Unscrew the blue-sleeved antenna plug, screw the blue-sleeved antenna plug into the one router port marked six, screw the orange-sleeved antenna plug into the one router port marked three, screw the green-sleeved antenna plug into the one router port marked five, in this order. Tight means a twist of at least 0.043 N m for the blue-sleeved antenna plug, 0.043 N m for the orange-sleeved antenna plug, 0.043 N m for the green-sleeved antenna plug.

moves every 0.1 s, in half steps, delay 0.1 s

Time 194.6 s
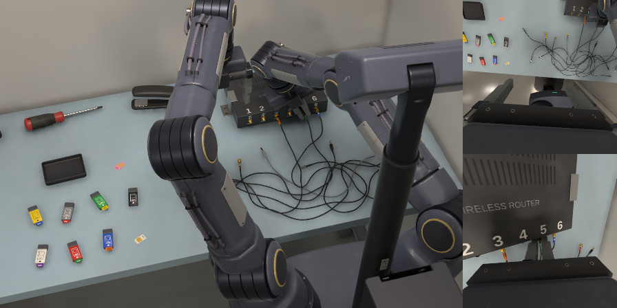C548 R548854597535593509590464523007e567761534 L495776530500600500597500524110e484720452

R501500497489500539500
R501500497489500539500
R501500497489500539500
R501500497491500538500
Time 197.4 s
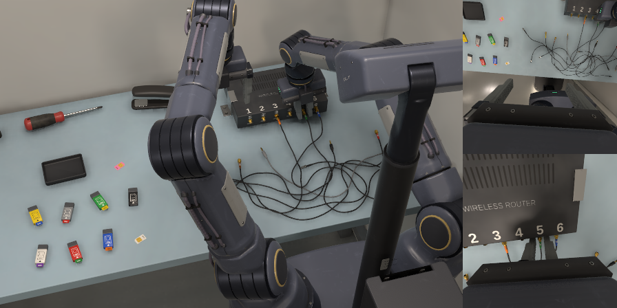C548 R548854597520598505595480524016e571759536 L495776530500600500597500524110e484721452

R502498499510500459500
R504498499509500462484
R504498499507500475500
hold
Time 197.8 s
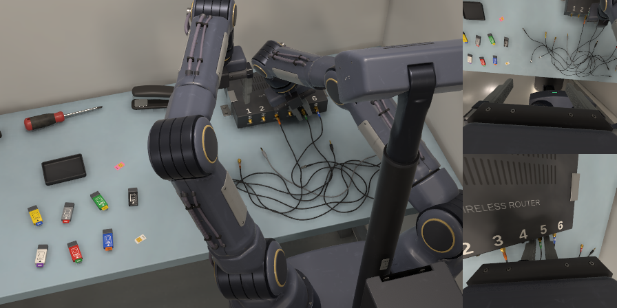C548 R548854597545588511586453522016e560766532 L495776530500600500597500524110e484721452

R501500497497500511500
R501500497493500530500
R501500497490500541500
R501500497490500541500
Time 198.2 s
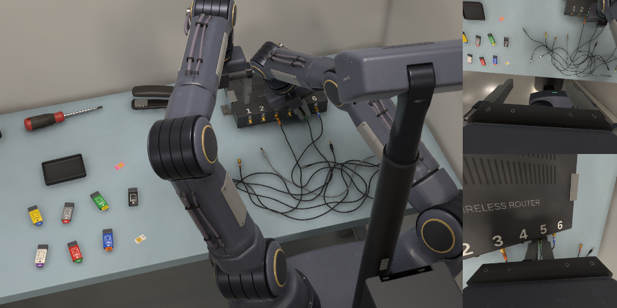C548 R548854597535593509590464523007e567761534 L495776529500600500597500524110e484720452

R501500497489500539500
R499500498489500539500
R499500498489500539500
R499500498491500538500
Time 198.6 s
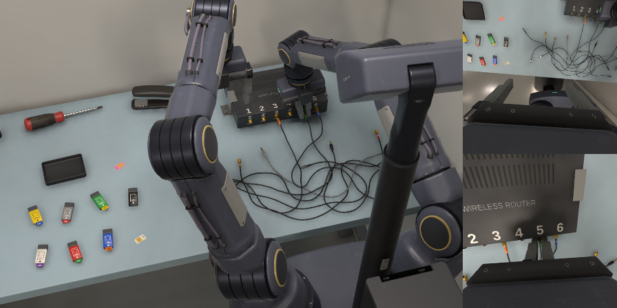C548 R548854597507600502597493524007e581756539 L495776530500600500597500524110e484721452

R499498498489500539500
R499498498489500539500
R501498497491500538500
R501498497491502538500
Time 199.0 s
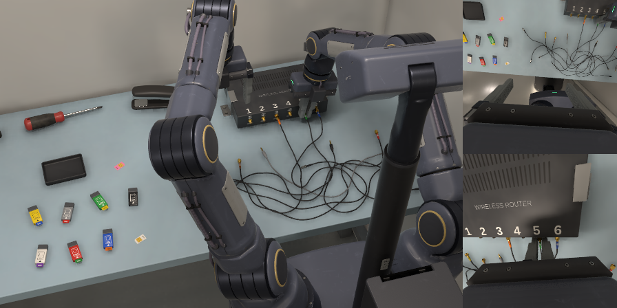C548 R547854597478597494594523524007e597756543 L495776530500600500597500524110e484721452

R501498497489500539500
R501498497490500535500
R502498499495500523500
R502498499
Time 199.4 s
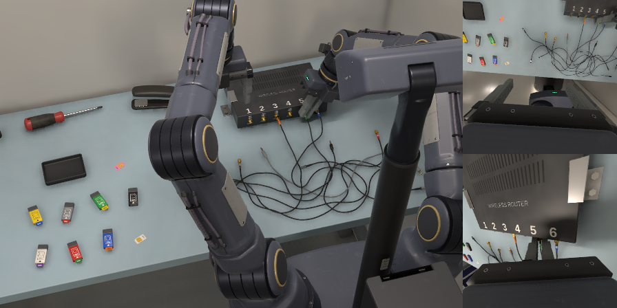C548 R547854597453587488585549521007e609761547 L495776530500600500597500524110e484721452

hold
hold
R502498499499500498510
R501498497501500496509
